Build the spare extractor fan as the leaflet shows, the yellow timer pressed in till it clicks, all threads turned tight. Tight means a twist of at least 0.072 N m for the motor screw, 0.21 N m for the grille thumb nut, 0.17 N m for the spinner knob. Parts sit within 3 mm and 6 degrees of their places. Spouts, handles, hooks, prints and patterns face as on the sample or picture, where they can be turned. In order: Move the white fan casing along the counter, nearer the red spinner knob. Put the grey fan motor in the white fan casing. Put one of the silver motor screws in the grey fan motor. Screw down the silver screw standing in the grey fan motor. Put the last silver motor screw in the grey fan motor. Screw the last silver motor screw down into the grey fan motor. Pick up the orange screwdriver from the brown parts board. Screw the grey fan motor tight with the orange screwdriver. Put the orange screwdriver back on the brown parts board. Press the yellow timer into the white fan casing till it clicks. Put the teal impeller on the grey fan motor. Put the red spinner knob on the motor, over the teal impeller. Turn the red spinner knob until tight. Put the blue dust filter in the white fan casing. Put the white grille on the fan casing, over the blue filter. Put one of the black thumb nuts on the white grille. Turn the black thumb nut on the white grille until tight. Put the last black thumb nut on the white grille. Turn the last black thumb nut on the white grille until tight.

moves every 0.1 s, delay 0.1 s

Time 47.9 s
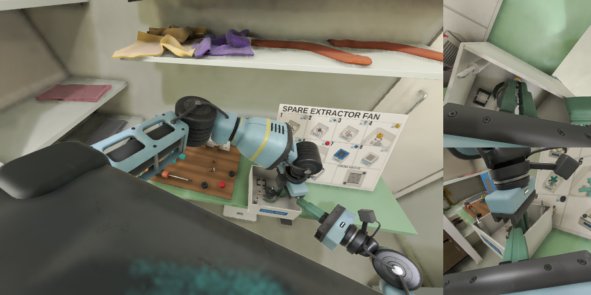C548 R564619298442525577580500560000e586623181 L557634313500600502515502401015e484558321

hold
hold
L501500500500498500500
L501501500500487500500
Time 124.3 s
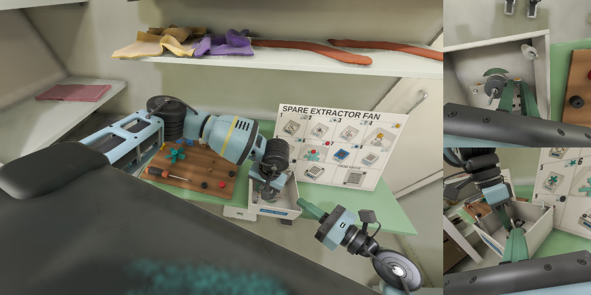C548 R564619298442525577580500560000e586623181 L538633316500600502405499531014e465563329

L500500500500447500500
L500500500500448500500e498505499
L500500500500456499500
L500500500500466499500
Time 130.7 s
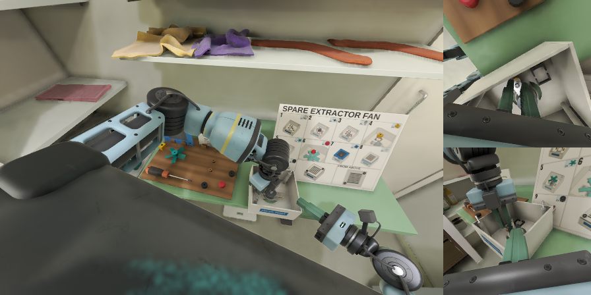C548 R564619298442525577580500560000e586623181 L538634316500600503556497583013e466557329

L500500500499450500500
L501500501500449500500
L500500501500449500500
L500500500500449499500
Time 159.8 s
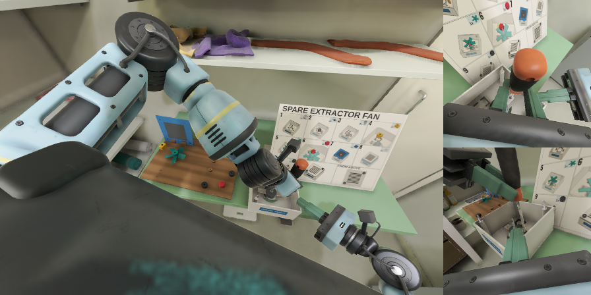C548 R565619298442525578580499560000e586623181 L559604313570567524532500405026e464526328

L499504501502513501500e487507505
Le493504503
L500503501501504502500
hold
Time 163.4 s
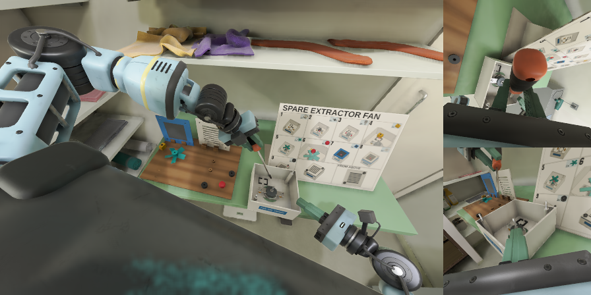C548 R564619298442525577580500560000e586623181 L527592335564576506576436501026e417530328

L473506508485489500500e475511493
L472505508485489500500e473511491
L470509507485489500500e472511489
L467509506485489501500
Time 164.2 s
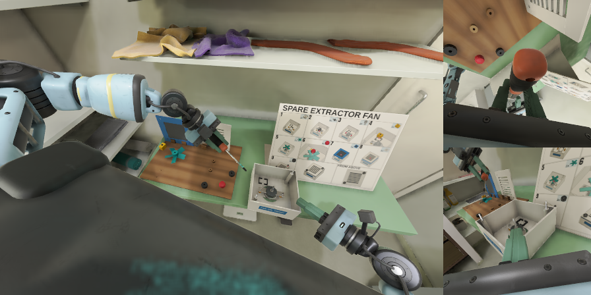C548 R564619298442525577580500560000e586623181 L495600339564576491566451557026e391540316

L456516501485489503500
L456517499486488503500
L456519498486487503500
L456521496487487503500
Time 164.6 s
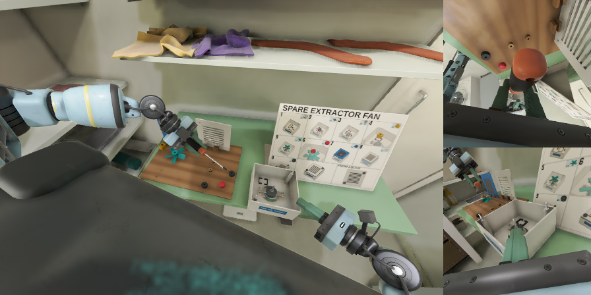C548 R564619298442525578580500560000e586623181 L478607339563576487556466575026e379546305

L456521495488487504500
L456522494488486504500
L456524494488486503500
L457524493488486503500
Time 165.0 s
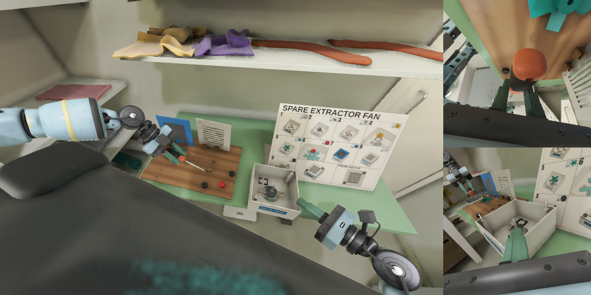C548 R564619298442525578580500560000e586623181 L458617336563576485540484590026e371549293

L461524493489487503500
L472523496492491503500
L483522498496495502500
L493520499498498501500
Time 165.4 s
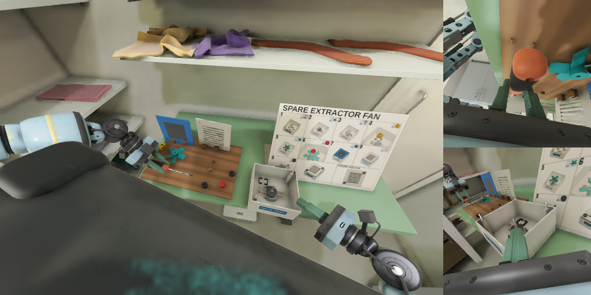C548 R564619298442525578580500560000e586623181 L443627333563576485525499597026e368550288

L498518500
L500514500
L501510500
L501506501
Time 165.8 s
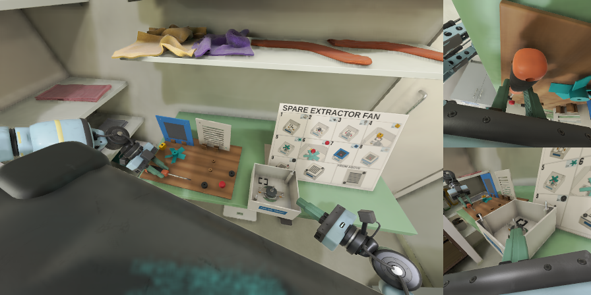C548 R564619298442525578580500560000e586623181 L442635333563576484524500597026e369551290

L500503501
L500502500
hold
hold
L500501500500500500514
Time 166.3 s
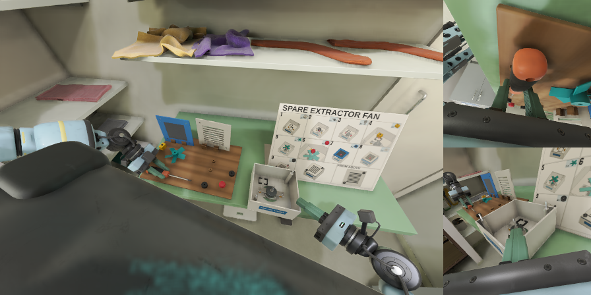C548 R564619298442525578580500560000e586623181 L442636333563576485523500597026e369551291

L500499500
L498493501
L495484502500499499496
L492477505500497500500
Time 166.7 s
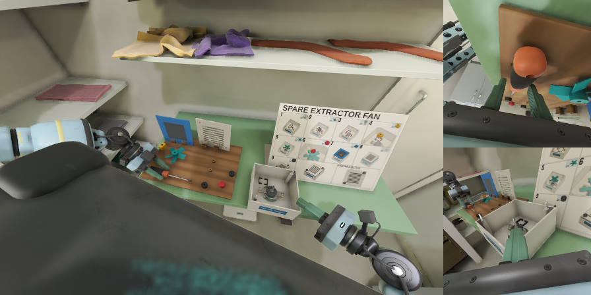C548 R564619298442525578580500560000e586623181 L440632333563576485523500597036e368550288

L491475508499495501500
L493483512499490501500
L495493516499485502500
L496498518499482503500
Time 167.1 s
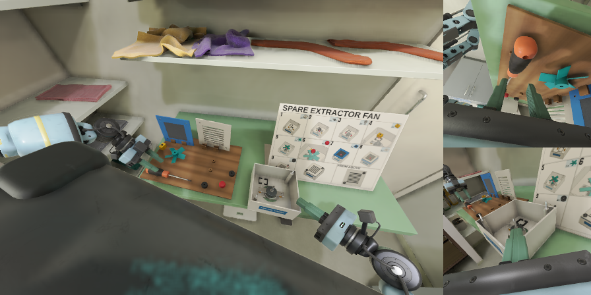C548 R564619298442525578580500560000e586623181 L437625338563577494508502600036e366550283

L496499519499481503500
L496499518499481502500
L496499518499482502500
L495500518499482503500
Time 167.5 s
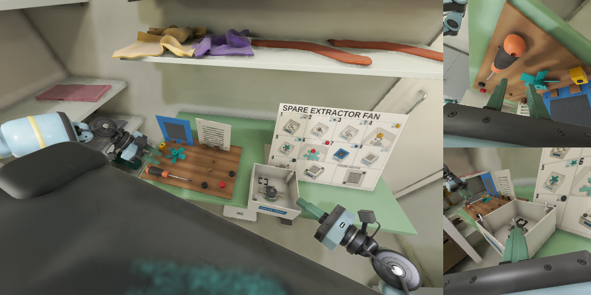C548 R564619298442525578580500560000e586623181 L435624346560579510479503598036e365549282

L495499518499481503500
L495499518499481503500
L495499518499482503500
L496499518499482502500
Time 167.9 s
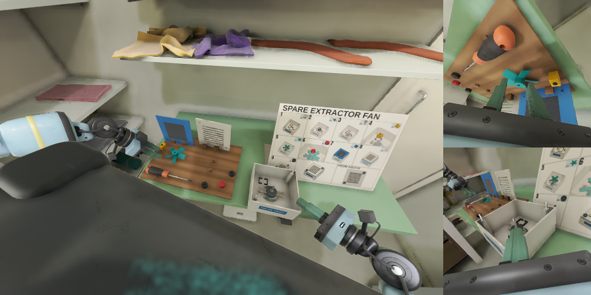C548 R564619298442525578580500560000e586623181 L432624354551582525453503588036e365549282

L495499517499481502500
L495499517499481503500
L495500517499481503500
L494499517499481503500
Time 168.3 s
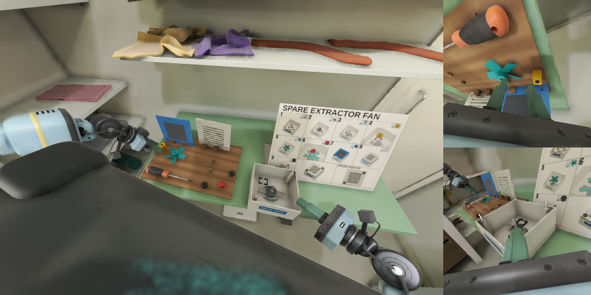C548 R564619298442525578580500560000e586623181 L430623362540584537429502571036e366549284

L494499517499482503500
L494499516499482502500
L494499515499483502500
L496500511499487502500
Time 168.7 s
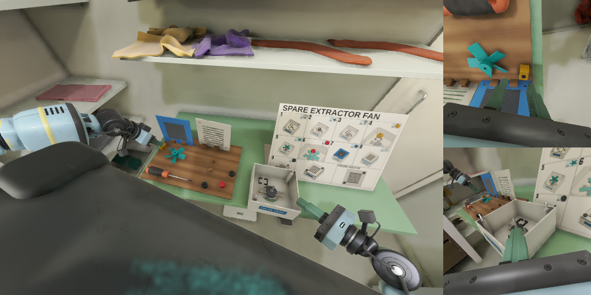C548 R564619298442525578580500560000e586623181 L427622368526586544413501549036e368549288

L498500507499492501500
hold
hold
hold
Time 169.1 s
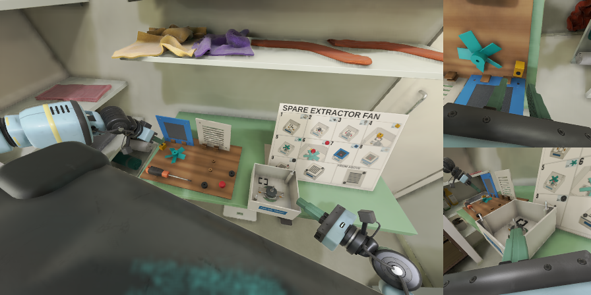C548 R564619298442525578580500560000e586623181 L426622370522586545410500543036e369549290

hold
hold
L501501500
hold
hold
L500501500
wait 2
L500505501500499501500
L501510502500498501500
L502515503500498500500
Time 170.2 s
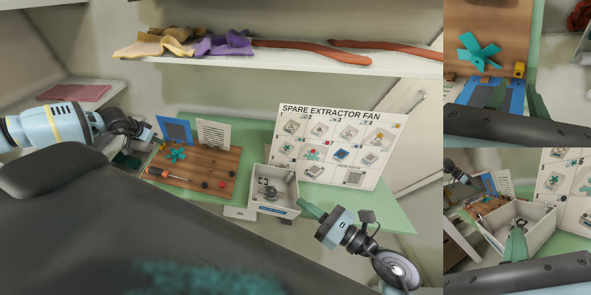C548 R564619298442525578580500560000e586623181 L426624370521587545409500542036e369549291

L502518504500497500500
L501518505
L502514505
L502510503
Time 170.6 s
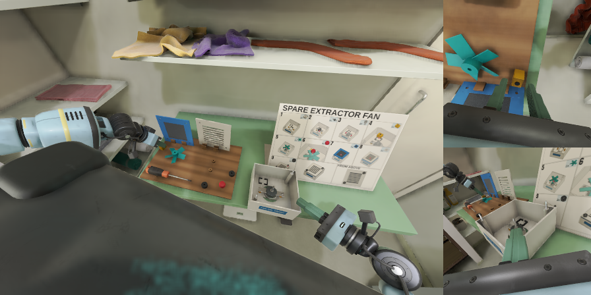C548 R564619298442525578580500560000e586623181 L427631372519587546408500540036e372551295

L501507502
L500504501
hold
hold
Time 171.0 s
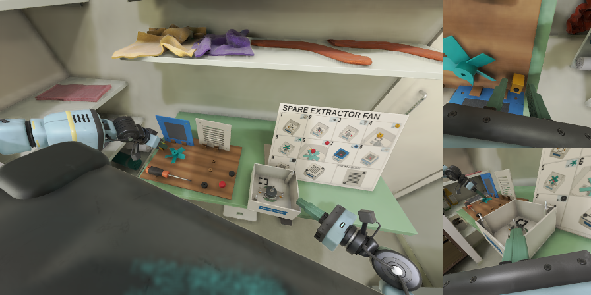C548 R564619298442525578580500560000e586623181 L427634373519587546408500540036e373552296

L501500501500500500464
hold
hold
L500500500
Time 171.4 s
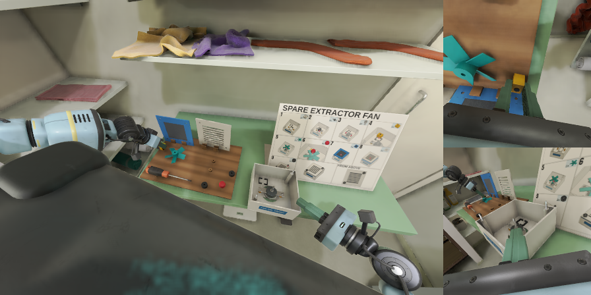C548 R564619298442525578580500560000e586623181 L427634373519587546408500539019e373552296

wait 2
L500495500
L501488500
L504479499500501500500
L509472497500503500500
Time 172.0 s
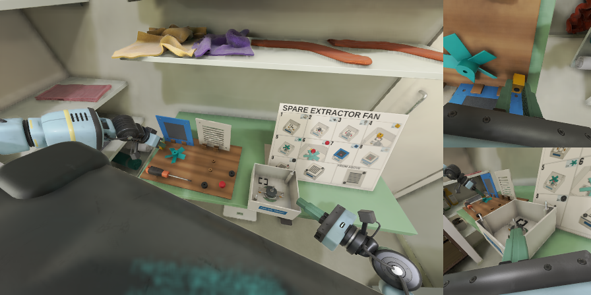C548 R564619298442525578580500560000e586623181 L427630373520587546408500540019e371551294

L520471490500508500500
L532474483500513500500
L540482477499516500500
L544489473499517499500
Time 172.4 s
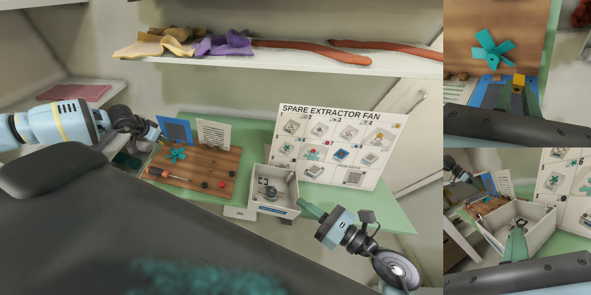C548 R564619298442525578580500560000e586623181 L438618367526587543415499553019e371549294

L544498472500516499500
L544507471500515500500e510500516
L543515472499515500500e513500520
L540520474500514499500e516503521
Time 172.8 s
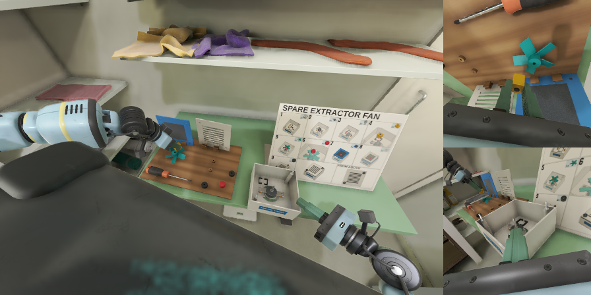C548 R564619298442525578580500560000e586623181 L457619355536587535430500572019e376550300

L532525477500512499500
L524525483500509500500
L513523491499505500500
L505518497
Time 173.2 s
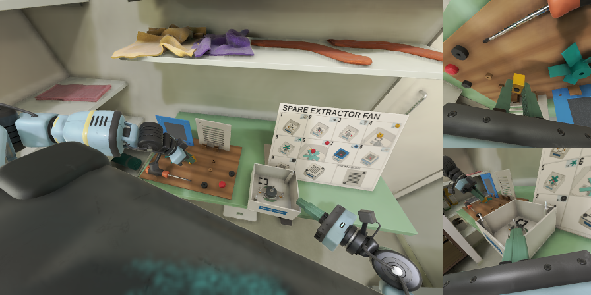C548 R564619298442525578580500560000e586623181 L470629346541587529443500582019e382553307

L501512499
L500507500
hold
hold
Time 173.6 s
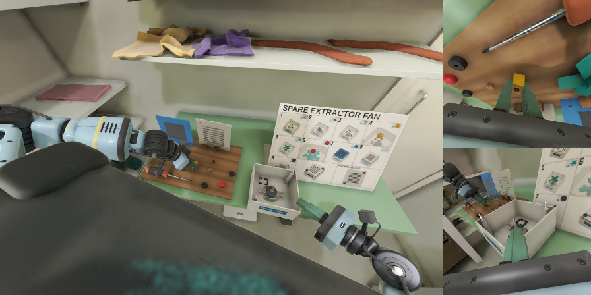C548 R564619298442525578580500560000e586623181 L471634346541587528443500582019e383554308

hold
hold
hold
L500500501
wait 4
L500501500500500500527
hold
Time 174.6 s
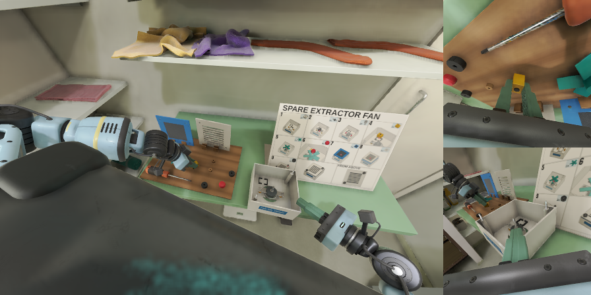C548 R564619298442525578580500560000e586623181 L471634346541587528443500582019e383554308

hold
hold
hold
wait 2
L501500501499500502500
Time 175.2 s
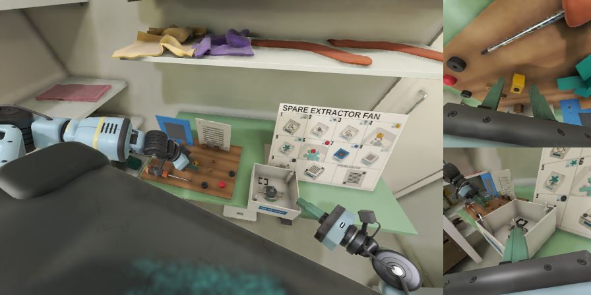C548 R564619298442525578580500560000e586623181 L470634346541587528443500582046e383554308

L501499501498500504500
L501498501496500507500
L500498500493500510500
L500496501492500512500
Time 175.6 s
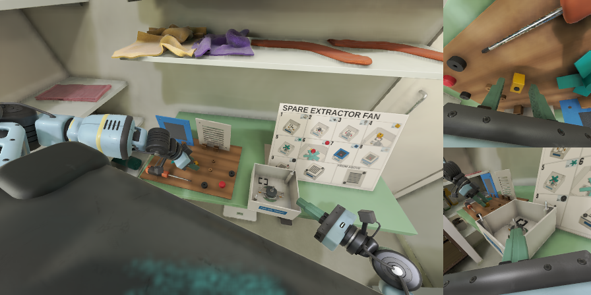C548 R564619298442525578580500560000e586623181 L471633346532592522443500582046e386553312

L499495501491500513500
L500495500491500513500
L500496500491500514500e524492518
L500495500491500513500e524491517
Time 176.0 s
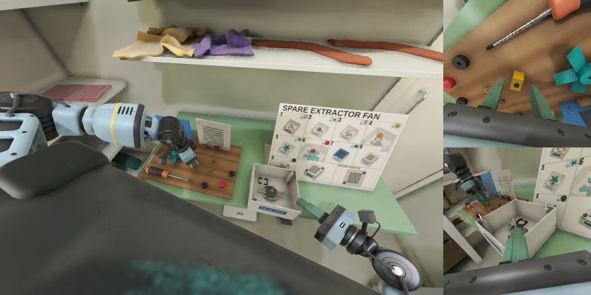C548 R564619298442525578580500560000e586623181 L470631346516598511443500582046e395551319

L500495500492500511500
L500497500495500508500
L500498501497502505500
L500499501499513503500
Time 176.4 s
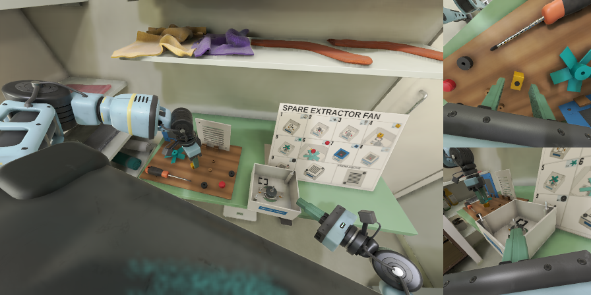C548 R564619297442525578580500560000e586623180 L470629345501600501443500582046e402548323

L500500500500525501500
L500500500500537499500
L500501501500545499500
L500501501500548499500e502497501
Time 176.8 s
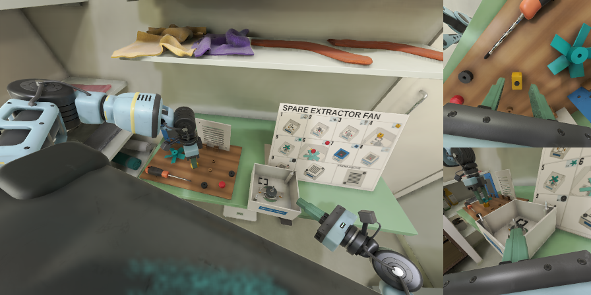C548 R564619298442525578580500560000e586623181 L470629345500600500484500599046e402549323

L501500500500549500500
L501500500500549500500
L500501500500548499500
L500500501500540499500
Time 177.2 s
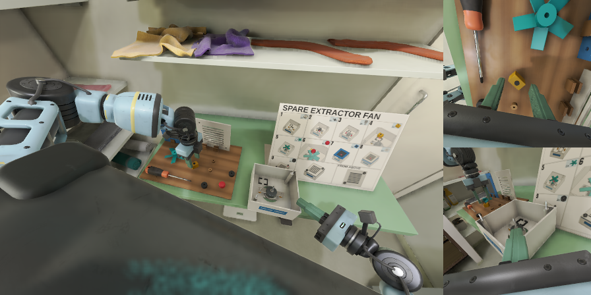C548 R564619297442525578580500560000e586623181 L470629345500600500555500584046e402548323

L500500500500531500500e502496501
L500500500499518500500
hold
L500500501500500500500
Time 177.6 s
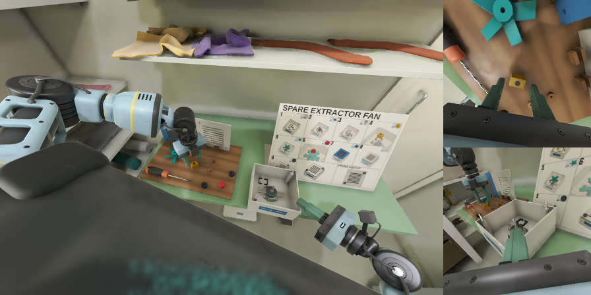C548 R564619298442525578580500560000e586623181 L470629345500600500582500557046e403547324

hold
L501501500
L501505500
L501509501
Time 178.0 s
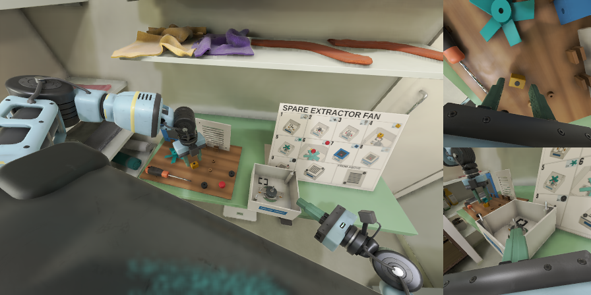C548 R564619298442525578580500560000e586623181 L470630345500600500582500557046e403547324

L501510501
L501510500
L501508500
L500505500
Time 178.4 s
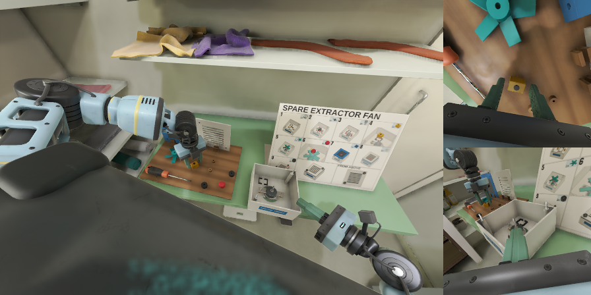C548 R564619297442525578580500560000e586623180 L470634346500600500582500557046e404549324

L500503500
hold
hold
L500500501500500500460
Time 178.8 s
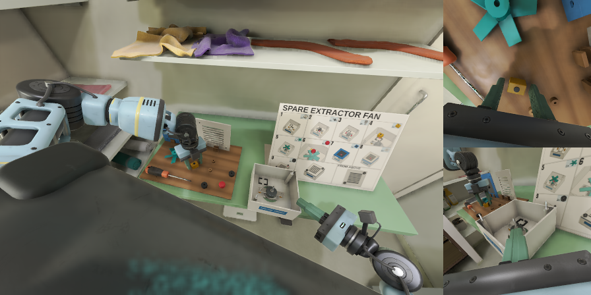C548 R564619297442525578580500560000e586623181 L470635345500600500582500557046e404549324

L500500501500500500460
L500500500500500500460
hold
hold
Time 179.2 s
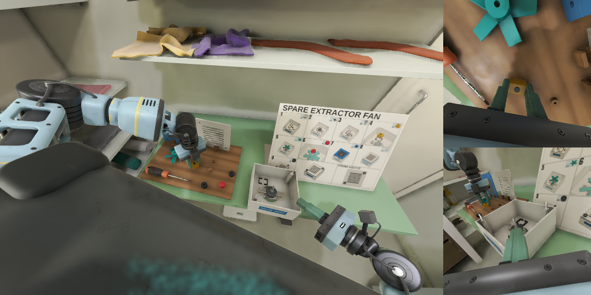C548 R564619297442525578580500560000e586623181 L470635345500600500582500557029e404549324

hold
L501494501
L501487501
L504479500500501500500
L510472498500503500500
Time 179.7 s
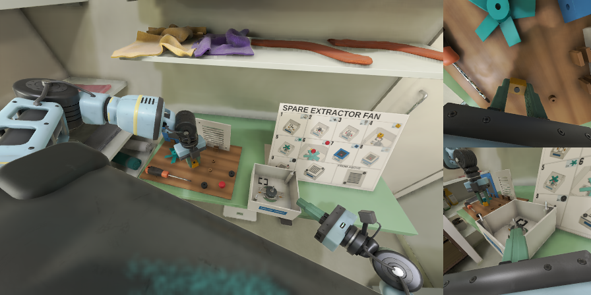C548 R564619297442525578580500560000e586623180 L471631345500600500582500557029e403547324

L522471495500507501500
L534473492500511501500
L542476490500513500500e533486513
L545478489499514500500
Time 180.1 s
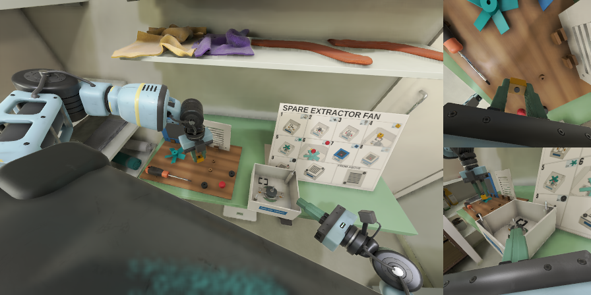C548 R564619298442525578580500560000e586623181 L482618343499600501589500546029e413542328

L548481489499515499500
L549486489500515499500
L550489489500516500500
L550493488500516500500e548496505
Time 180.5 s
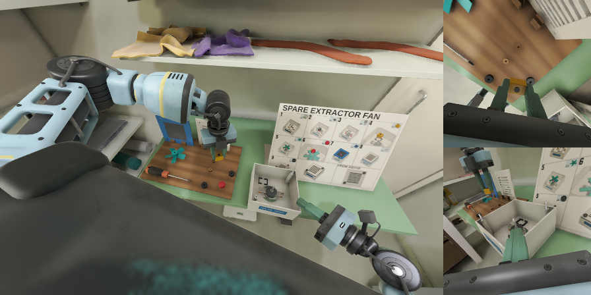C548 R564619298442525578580500560000e586623181 L503610338500600500597500525029e432539333

L550497488500516499500e549498502
L551501488500516499500e549502499
L551505488500516499500
L549509488500515499500
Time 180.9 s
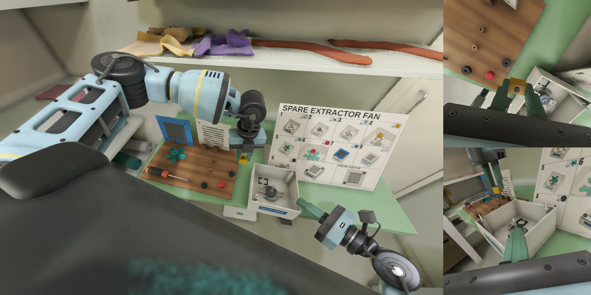C548 R564619298442525578580500560000e586623181 L526610333500600500600500500029e454540332

L543514489500514499500
L534519491500511500500
L521524495500506500500
L509527499500503499500
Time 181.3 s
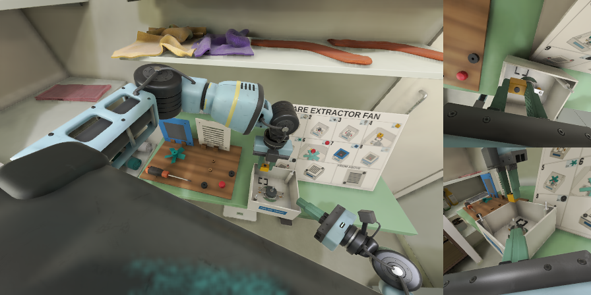C548 R564619298442525578580500560000e586623181 L543616329499600500598501481029e470546329

L502522500
L500514500
L501507500
hold
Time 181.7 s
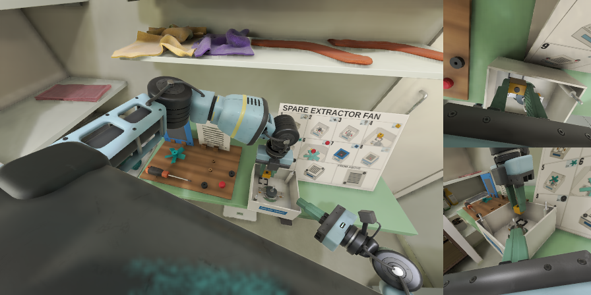C548 R564619298442525578580500560000e586623181 L544625329500600500598500479029e471550328

hold
hold
L499506500501500500500
L499512500
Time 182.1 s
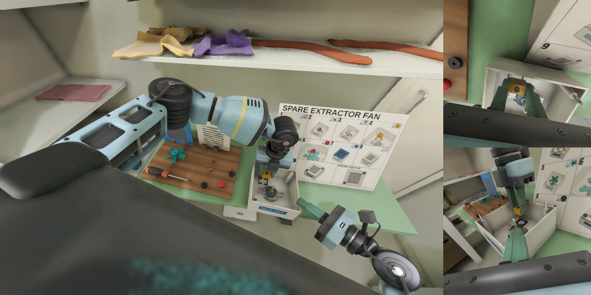C548 R564619298442525578580500560000e586623181 L544627329500600501598500479029e471551328

L499517499501501500500
L499518499501501500500
L499514500
L500510501
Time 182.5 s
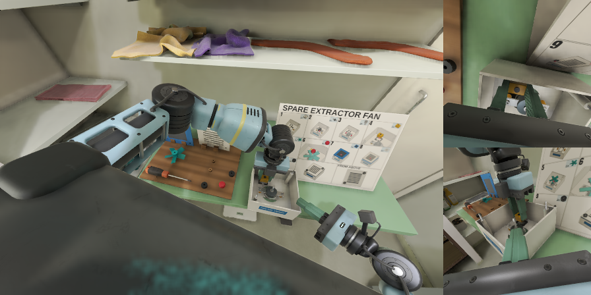C548 R564619298442525578580500560000e586623181 L543633328500600502598500478029e471555328

L501507500
L500505500
hold
L500505500500500500500
hold
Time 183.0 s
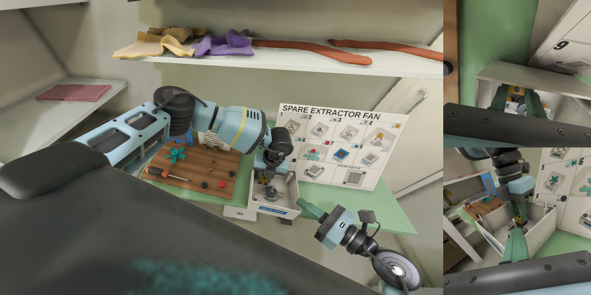C548 R564619298442525578580499560000e586623181 L544634329500600502598500478029e471555328

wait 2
L500506500
L500509500
L500511500
L500513500
L500515500
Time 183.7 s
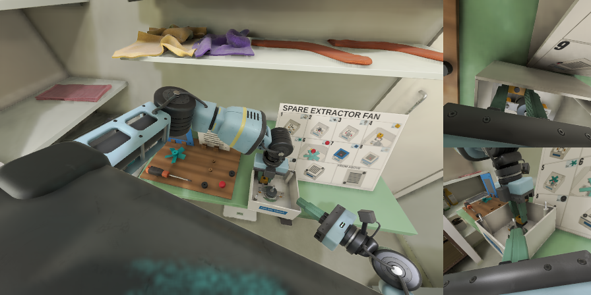C548 R565619298442525578580499560000e586623181 L544634329500600502598500478029e472556328

L500516499
L500517499
hold
hold
